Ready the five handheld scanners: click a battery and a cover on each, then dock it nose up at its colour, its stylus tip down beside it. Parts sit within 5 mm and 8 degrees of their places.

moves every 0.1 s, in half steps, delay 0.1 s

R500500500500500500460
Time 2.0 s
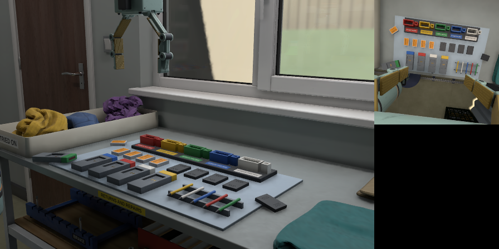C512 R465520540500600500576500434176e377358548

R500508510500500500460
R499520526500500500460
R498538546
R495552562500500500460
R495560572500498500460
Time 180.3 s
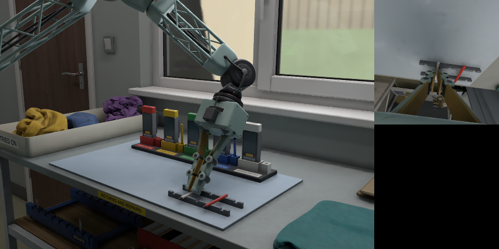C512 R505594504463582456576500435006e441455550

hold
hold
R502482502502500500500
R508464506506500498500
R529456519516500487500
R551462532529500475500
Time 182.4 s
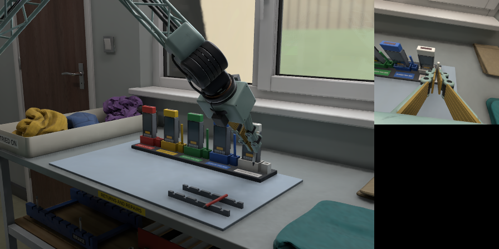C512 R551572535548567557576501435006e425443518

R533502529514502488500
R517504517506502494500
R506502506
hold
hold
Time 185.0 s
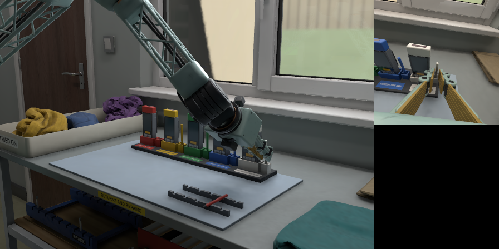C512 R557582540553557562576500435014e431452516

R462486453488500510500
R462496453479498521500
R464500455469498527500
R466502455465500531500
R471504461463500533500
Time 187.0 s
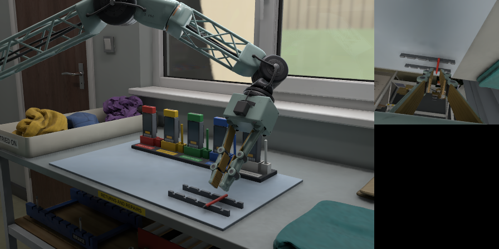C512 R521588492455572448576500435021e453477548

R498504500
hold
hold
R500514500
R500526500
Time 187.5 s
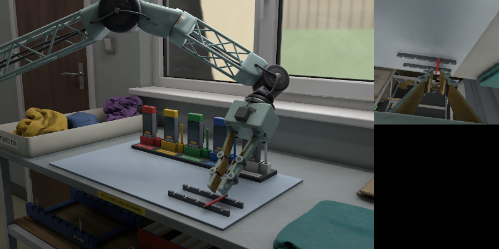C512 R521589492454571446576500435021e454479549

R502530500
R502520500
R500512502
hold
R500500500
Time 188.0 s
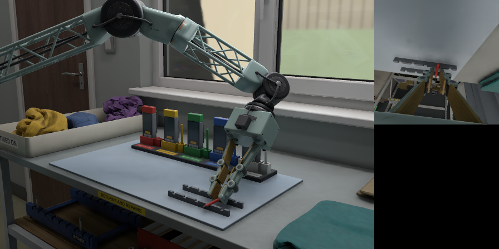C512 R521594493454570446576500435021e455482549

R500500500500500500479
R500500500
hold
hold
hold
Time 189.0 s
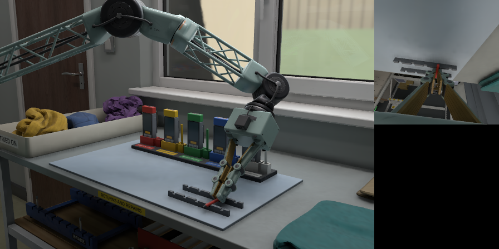C512 R521593493454570446576500435006e454481549

R477436543512500492500
R464444571518500485500
R453458592521500481500
R449472598527502479500
R449482598533504479500
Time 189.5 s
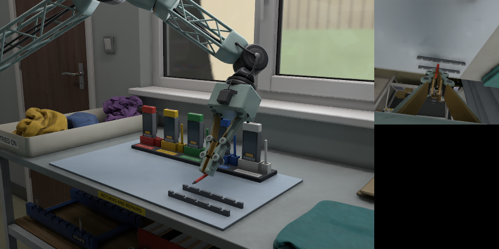C512 R511580511466583455577497437006e439451555

R449484598537504477500
R451484600539502475500
R449484602541502471500
R448486604543502469500
R446484608547502466500
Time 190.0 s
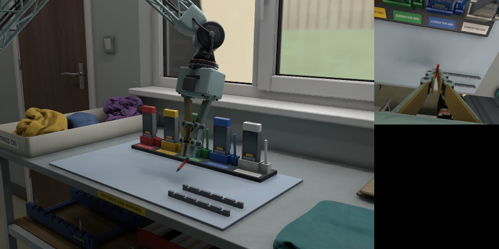C512 R498577538489598482577497436006e414422557

R446484610549502468500
R451484598545500470500
R459488585539500475500
R462488571533500479500
R466490565529500481500
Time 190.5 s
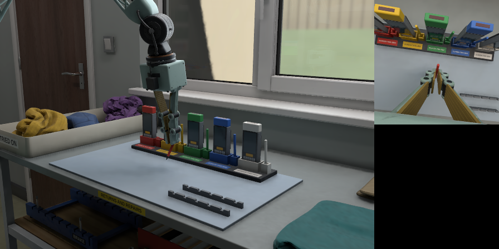C512 R485574562515598515576498435006e391405556

R470490561527500483500
R474492557526498485500
R474492555524498485500
R476494553522498485500
R476492553520500485500
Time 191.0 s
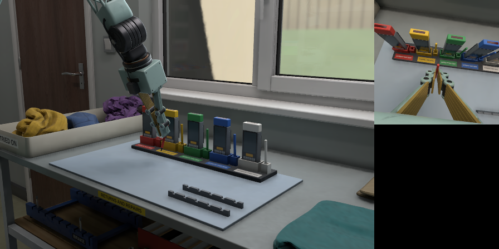C512 R477571578530590533576499435006e383400556

R474492555520500487500
R470492561520498487500
R470492567520498485500
R469490575520498485500
R467492585520498485500
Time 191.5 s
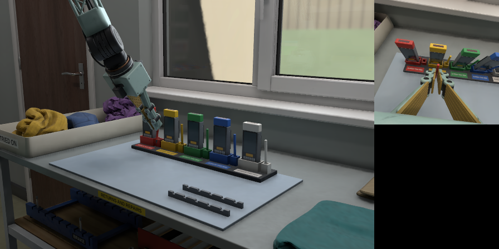C512 R469569594541579546575499434006e379398559

R473494589520498487500
R495502578514498490500
R516510563510498494500
R528514549
R525510533
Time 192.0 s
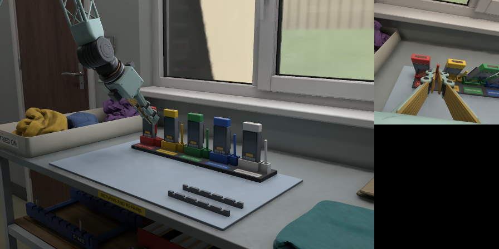C512 R469570614546571553576500435006e384401566

R517504517
R506502506
hold
hold
R500508498
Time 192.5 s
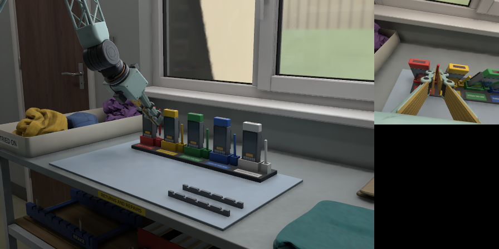C512 R470571615546571554576500435006e386402568

R500518498
R500528500
R500532500
R500532500
R500532500
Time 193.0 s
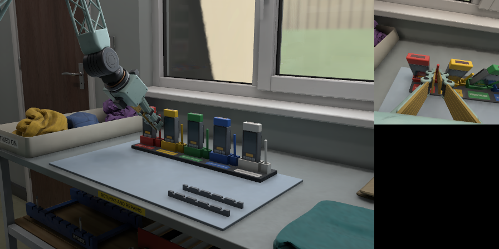C512 R470579615546571554576500435006e393406568

R500522500
R500514500
R500506500498500500500
hold
hold
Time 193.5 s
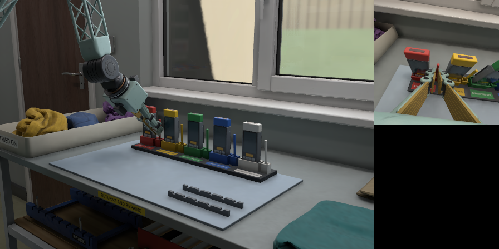C512 R470581615546571553576500435006e396408568

hold
R500504500500500502510
R500504500498500502508
hold
R500504500498500500500
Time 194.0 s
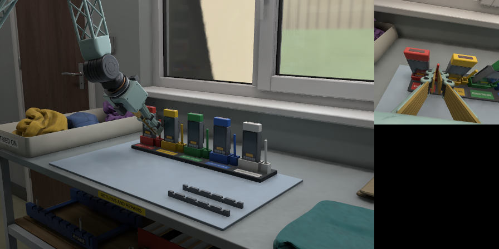C512 R470581615546571553576500435015e396408568

hold
hold
hold
hold
hold
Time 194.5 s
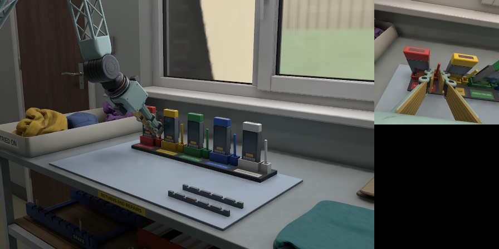C512 R470581615546571553576499435014e396408568

R487492484
R475484471
R471474467
R475470473500500500540
R473450467500500502540
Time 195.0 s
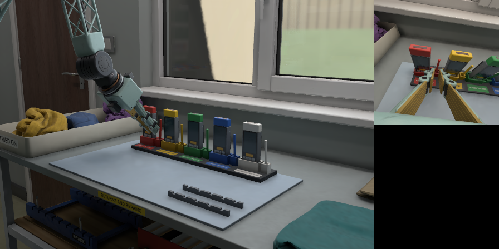C512 R465576609547571553576499435014e389404564

R467434461500500502540
R465432459500498502540
R467440463500498500540
R475456471500500500540
R483470481500500502540
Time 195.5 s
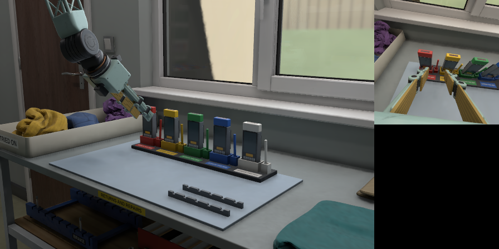C512 R456560599547570553576499435054e368393558

R494488490500500502540
R498498496500500500540
R500500500500500500537
hold
hold
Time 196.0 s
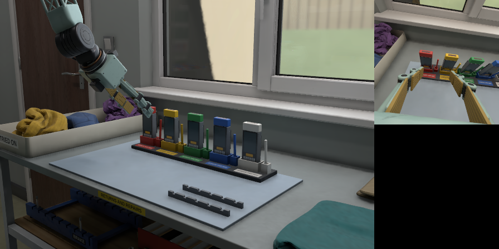C512 R455559598546571553576500435099e366392558

hold
hold
hold
hold
hold
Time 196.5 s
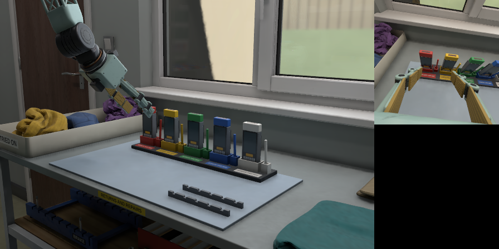C512 R455559598546571553576500435100e366392558

hold
hold
hold
hold
hold
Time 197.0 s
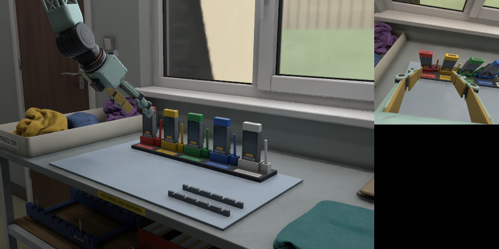C512 R455559598546571553576500435100e366392558

done
